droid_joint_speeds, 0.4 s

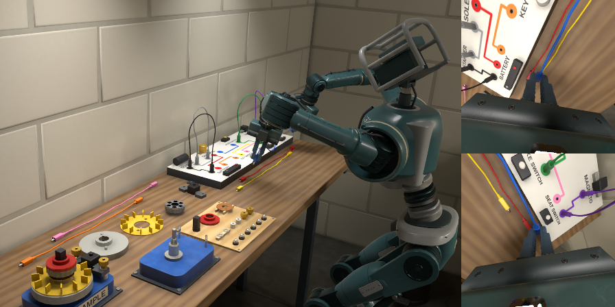R joints 122 55 -115 114 89 -73 -17, 483 -242 916, 36 0 -93, 90 -26 35, 11. L joints 118 36 -111 110 97 -77 -5, 462 139 906, 23 4 -97, -94 -26 -24, 11. Torso joints 262. Base. Camera -251 1676 1523, 44 -83 -34, -87 -49 6

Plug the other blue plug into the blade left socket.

[-0.13, 0.11, 0.14, 0.01, -0.07, 0.43, 0.45, 1.00, -0.12, 0.32, 0.12, 0.07, -0.14, 0.44, 0.18, 1.00, 0.000, 0.000, 0.000, 0.000]
